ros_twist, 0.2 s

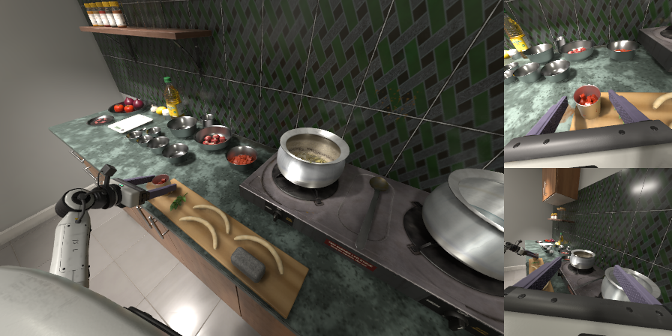R 307 -341 365, 74 67 -7, 67 -74 0, 128. L 462 540 62, 87 -4 -50, -4 -100 0, 100. Base. Head 23 40. Camera 148 33 548, 70 30 -64, 39 -92 0

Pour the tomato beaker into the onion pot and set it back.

right_twist: {linear: {x: 0.000, y: 0.000, z: 0.000}, angular: {x: 0.00, y: 0.00, z: 0.00}}
right_gripper: {position: 0.128}
left_twist: {linear: {x: 0.058, y: -0.001, z: -0.050}, angular: {x: 0.00, y: 0.00, z: 0.00}}
left_gripper: {position: 0.100}
cmd_vel: {linear: {x: 0.000, y: 0.000}, angular: {z: 0.00}}
head: {pan: 0.00, tilt: 0.00}
